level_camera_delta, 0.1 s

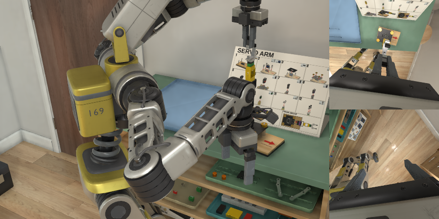R 146 627 868, 0 100 0, 33 0 -94, 110. L 262 481 1373, 0 100 0, 74 0 -67, 13. Base. Camera 876, -3 46 89, 100 6 0

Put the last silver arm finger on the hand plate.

R500500500 L500506500500500500487 B500500500
